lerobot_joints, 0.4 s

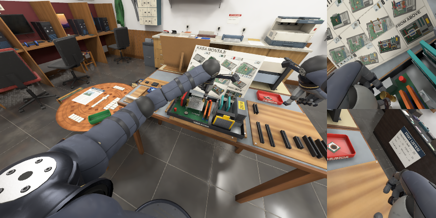R joints 99 24 -95 42 -119 84 -106, 747 -343 921, 0 1 -100, 56 -83 0, 25, tips 17 19 106, 16 75 108, 6 44 74, -10 40 66, -21 39 60. L joints 73 8 -52 69 31 -89 43, 698 45 890, 2 1 -100, -100 -2 -2, 3, tips 15 -34 124, 16 -59 126, 6 -45 70, -10 -40 62, -22 -40 56. Torso joints 544. Base. Camera 125 36 1261, 66 32 -68, 44 -90 0
{"right_j1.pos": 98.5, "right_j2.pos": 24.2, "right_j3.pos": -94.7, "right_j4.pos": 42.1, "right_j5.pos": -119.1, "right_j6.pos": 84.2, "right_j7.pos": -106.0, "right_grip.pos": 26, "right_thumb_x.pos": 16.7, "right_thumb_y.pos": 19.1, "right_thumb_z.pos": 106.4, "right_index_x.pos": 16.3, "right_index_y.pos": 74.6, "right_index_z.pos": 107.8, "right_middle_x.pos": 6.2, "right_middle_y.pos": 43.6, "right_middle_z.pos": 74.3, "right_ring_x.pos": -10.1, "right_ring_y.pos": 40.3, "right_ring_z.pos": 65.9, "right_little_x.pos": -21.4, "right_little_y.pos": 38.8, "right_little_z.pos": 59.6, "left_j1.pos": 73.2, "left_j2.pos": 8.4, "left_j3.pos": -51.6, "left_j4.pos": 69.5, "left_j5.pos": 31.1, "left_j6.pos": -88.7, "left_j7.pos": 42.9, "left_grip.pos": 3, "left_thumb_x.pos": 15.1, "left_thumb_y.pos": -33.7, "left_thumb_z.pos": 124.3, "left_index_x.pos": 15.6, "left_index_y.pos": -59.1, "left_index_z.pos": 126.3, "left_middle_x.pos": 6.5, "left_middle_y.pos": -44.6, "left_middle_z.pos": 69.7, "left_ring_x.pos": -10.1, "left_ring_y.pos": -40.5, "left_ring_z.pos": 62.2, "left_little_x.pos": -21.7, "left_little_y.pos": -40.0, "left_little_z.pos": 56.1, "t1.pos": 543.6, "forward.pos": 0.0, "left.pos": 0.0, "turn_left.pos": 0.0}

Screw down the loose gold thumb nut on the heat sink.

{"right_j1.pos": 98.5, "right_j2.pos": 24.0, "right_j3.pos": -94.7, "right_j4.pos": 41.9, "right_j5.pos": -119.1, "right_j6.pos": 84.2, "right_j7.pos": -106.1, "right_grip.pos": 26, "right_thumb_x.pos": 16.8, "right_thumb_y.pos": 19.0, "right_thumb_z.pos": 106.4, "right_index_x.pos": 16.2, "right_index_y.pos": 75.1, "right_index_z.pos": 107.8, "right_middle_x.pos": 6.2, "right_middle_y.pos": 43.6, "right_middle_z.pos": 73.9, "right_ring_x.pos": -10.2, "right_ring_y.pos": 40.6, "right_ring_z.pos": 65.3, "right_little_x.pos": -21.1, "right_little_y.pos": 38.8, "right_little_z.pos": 59.7, "left_j1.pos": 73.1, "left_j2.pos": 8.4, "left_j3.pos": -51.7, "left_j4.pos": 69.4, "left_j5.pos": 31.1, "left_j6.pos": -88.6, "left_j7.pos": 42.9, "left_grip.pos": 0, "left_thumb_x.pos": 12.3, "left_thumb_y.pos": -49.7, "left_thumb_z.pos": 120.4, "left_index_x.pos": 20.0, "left_index_y.pos": -45.0, "left_index_z.pos": 121.2, "left_middle_x.pos": 6.5, "left_middle_y.pos": -44.6, "left_middle_z.pos": 70.7, "left_ring_x.pos": -10.0, "left_ring_y.pos": -40.4, "left_ring_z.pos": 63.4, "left_little_x.pos": -20.7, "left_little_y.pos": -39.0, "left_little_z.pos": 57.1, "t1.pos": 543.5, "forward.pos": 0.0, "left.pos": 0.0, "turn_left.pos": 0.0}
